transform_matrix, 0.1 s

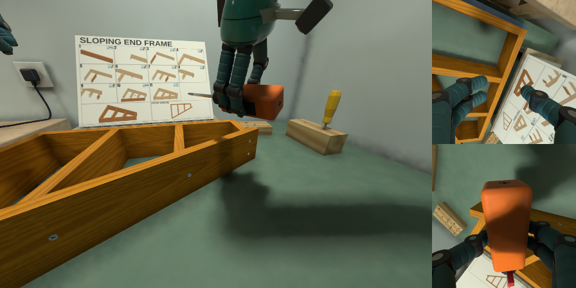R 472 -51 199, 41 -8 -91, -71 60 -37, 35, tips 0 -23 143, 12 29 147, -12 29 147. L 482 353 290, 35 1 -94, 82 49 31, 44, tips 0 31 145, 12 -30 147, -12 -30 147. Base. Head 0 25. Camera 199 0 234, 91 0 -42, 0 -100 0
right matrix: -0.578 -0.707 0.408 0.472 -0.793 0.604 -0.077 -0.051 -0.192 -0.368 -0.910 0.199; gripper: 0.035; thumb: 0.000 -0.023 0.143; index: 0.012 0.029 0.147; middle: -0.012 0.029 0.147
left matrix: -0.464 0.815 0.346 0.482 0.871 0.491 0.010 0.353 -0.162 0.306 -0.938 0.290; gripper: 0.044; thumb: 0.000 0.031 0.145; index: 0.012 -0.030 0.147; middle: -0.012 -0.030 0.147
base: 0.000 0.000 0.000
head: 0.000 0.435

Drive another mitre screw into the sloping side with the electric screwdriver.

right matrix: -0.577 -0.707 0.409 0.471 -0.793 0.604 -0.077 -0.051 -0.193 -0.369 -0.909 0.200; gripper: 0.020; thumb: 0.000 0.010 0.126; index: 0.012 -0.001 0.135; middle: -0.012 -0.001 0.136
left matrix: -0.464 0.815 0.347 0.481 0.871 0.491 0.010 0.353 -0.162 0.307 -0.938 0.290; gripper: 0.043; index: 0.012 -0.030 0.146
